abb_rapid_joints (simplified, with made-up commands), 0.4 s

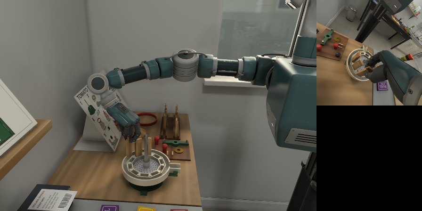R joints 93 -3 -112 35 134 -108 -136, 563 39 163, 0 0 -100, -100 10 0, 7, tips 15 36 124, 24 58 125, 7 57 125, -10 42 56, -22 42 51. Torso joints 699. Base. Camera 292 682 609, 23 -88 -42, -97 -26 2
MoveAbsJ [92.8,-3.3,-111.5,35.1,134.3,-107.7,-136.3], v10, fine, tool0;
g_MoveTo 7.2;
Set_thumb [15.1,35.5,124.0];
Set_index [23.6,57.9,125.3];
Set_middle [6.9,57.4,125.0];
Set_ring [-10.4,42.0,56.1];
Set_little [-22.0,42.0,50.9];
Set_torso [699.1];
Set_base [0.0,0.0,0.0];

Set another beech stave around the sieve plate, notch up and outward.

MoveAbsJ [95.8,-3.2,-119.5,39.1,142.6,-103.6,-136.6], v80, fine, tool0;
g_MoveTo 0.0;
Set_thumb [16.1,49.2,119.3];
Set_index [22.5,51.5,122.5];
Set_middle [6.1,49.7,121.6];
Set_ring [-10.6,42.3,56.0];
Set_little [-21.6,42.0,50.7];
Set_torso [696.0];
Set_base [-0.2,-0.2,0.0];
